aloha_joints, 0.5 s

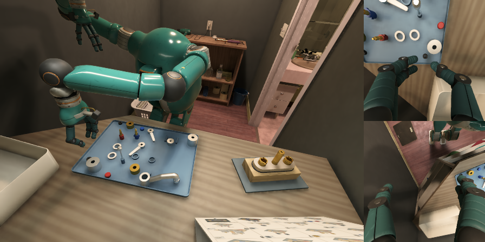R joints 114 88 -46 126 133 -111 -14, 291 -241 310, 0 0 -100, 0 100 0, 126, tips 0 -75 146, 12 74 147, -12 74 147. L joints 101 40 -60 68 -94 101 70, 587 110 125, 0 1 -100, 94 35 0, 26, tips 0 21 145, 12 -21 147, -12 -21 147. Torso joints 447. Base. Camera 753 580 545, -67 -39 -63, -55 83 7
[1.759, 0.696, -1.053, 1.185, -1.648, 1.770, 1.216, 0.20, 0.000, 0.021, 0.145, 0.012, -0.021, 0.147, -0.012, -0.021, 0.147, 1.987, 1.543, -0.808, 2.198, 2.314, -1.935, -0.241, 1.00, 0.000, -0.075, 0.146, 0.012, 0.074, 0.147, -0.012, 0.074, 0.147, 0.447, 0.000, 0.000, 0.000]

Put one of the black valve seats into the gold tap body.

[1.701, 0.604, -1.104, 1.098, -1.714, 1.660, 1.180, 0.21, 0.000, 0.022, 0.145, 0.012, -0.021, 0.146, -0.012, -0.021, 0.147, 1.985, 1.546, -0.807, 2.198, 2.314, -1.934, -0.244, 1.00, 0.000, -0.075, 0.146, 0.012, 0.074, 0.147, -0.012, 0.074, 0.147, 0.447, 0.000, 0.000, 0.000]
